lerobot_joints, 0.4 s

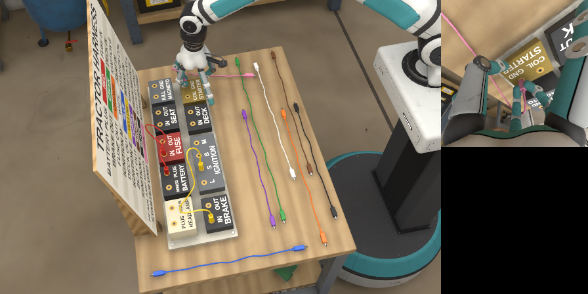R joints 23 52 74 3 49 -25, 688 -250 61, 9 0 -100, 100 0 9, 43, tips 0 -30 146, 112 -37 129, 11 27 144, -12 26 144, -112 -36 130. Torso joints 745. Base. Camera 731 747 1171, -6 -55 -84, -98 18 -5
{"j1.pos": 22.6, "j2.pos": 52.1, "j3.pos": 73.8, "j4.pos": 2.8, "j5.pos": 49.1, "j6.pos": -24.6, "grip.pos": 27, "thumb_x.pos": 0.0, "thumb_y.pos": -30.2, "thumb_z.pos": 146.5, "index_x.pos": 112.5, "index_y.pos": -36.7, "index_z.pos": 128.7, "middle_x.pos": 11.5, "middle_y.pos": 27.2, "middle_z.pos": 143.7, "ring_x.pos": -11.8, "ring_y.pos": 26.2, "ring_z.pos": 143.6, "little_x.pos": -111.7, "little_y.pos": -36.5, "little_z.pos": 130.3, "t1.pos": 745.1, "forward.pos": 0.0, "left.pos": 0.0, "turn_left.pos": 0.0}

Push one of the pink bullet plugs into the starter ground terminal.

{"j1.pos": 22.8, "j2.pos": 51.2, "j3.pos": 75.7, "j4.pos": 2.8, "j5.pos": 48.1, "j6.pos": -24.8, "grip.pos": 38, "thumb_x.pos": 0.0, "thumb_y.pos": -37.7, "thumb_z.pos": 146.5, "index_x.pos": 112.5, "index_y.pos": -36.8, "index_z.pos": 128.7, "middle_x.pos": 11.6, "middle_y.pos": 39.2, "middle_z.pos": 142.3, "ring_x.pos": -10.3, "ring_y.pos": 34.9, "ring_z.pos": 140.9, "little_x.pos": -112.7, "little_y.pos": -36.9, "little_z.pos": 129.5, "t1.pos": 745.1, "forward.pos": 0.0, "left.pos": 0.0, "turn_left.pos": 0.0}
